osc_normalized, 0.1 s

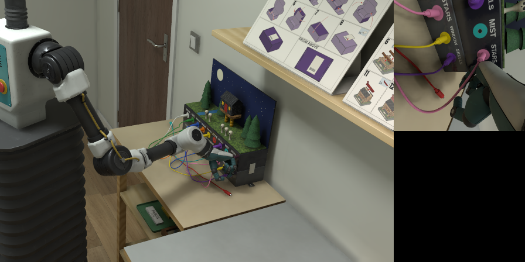R 451 -540 58, -9 -57 -82, 98 -20 3, 8, tips 17 31 106, 18 64 108, 7 44 75, -10 41 66, -21 39 59. Base. Camera -876 -1298 1067, 73 50 -47, 60 -80 8

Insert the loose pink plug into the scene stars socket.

[-0.005, -0.014, -0.039, 0.000, 0.000, 0.000, 0.82, 0.000, 0.000, 0.000, 0.000, 0.000, 0.000, 0.000, 0.000, 0.000, 0.000, 0.000, 0.000, 0.000, 0.000, 0.000, 0.000, 0.000, 0.000]
